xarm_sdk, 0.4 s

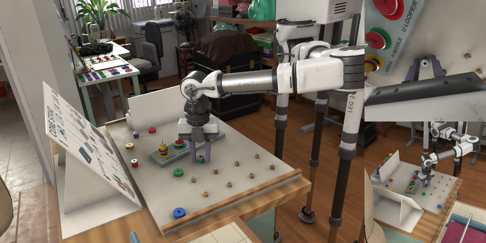R 674 48 30, 0 0 -100, -79 61 0, 30. Base. Camera 1040 666 501, -41 -80 -44, -86 50 -10
arm.set_servo_cartesian([674.5, 48.2, 30.4, -179.8, 0.0, -127.7])
arm.set_gripper_position(231)
base.move(0.0, 0.0, 0.0)

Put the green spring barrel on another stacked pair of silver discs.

arm.set_servo_cartesian([674.9, 47.9, 29.8, -179.8, 0.0, -127.6])
arm.set_gripper_position(0)
base.move(-0.1, 0.1, 0.0)
